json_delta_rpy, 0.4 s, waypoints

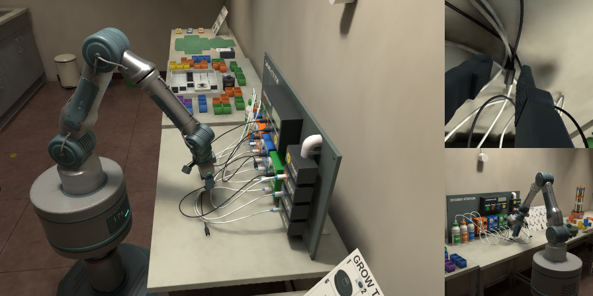R 479 142 62, -7 34 -94, -63 72 31, 34. Base. Camera 821 -759 849, -24 79 -56, 96 30 1

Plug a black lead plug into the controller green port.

{"arm": {"position": {"x": -1.2, "y": 4.4, "z": -17.1}, "grip": 0.20}, "base": {"forward": 0.4, "left": -0.6, "turn_left": 0.0}}
